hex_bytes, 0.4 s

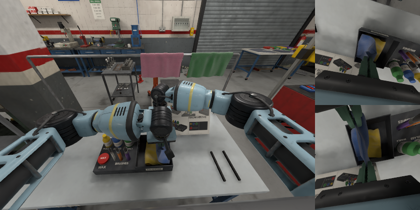R 9 453 386, -2 100 -10, -100 -3 -6, 4. L 17 448 277, 2 98 22, -100 4 -7, 4. Base. Camera 1454, 0 62 79, 100 0 0

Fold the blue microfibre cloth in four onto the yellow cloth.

7E69169048537F1808F7383B9258F07A17F7814F6F800800800
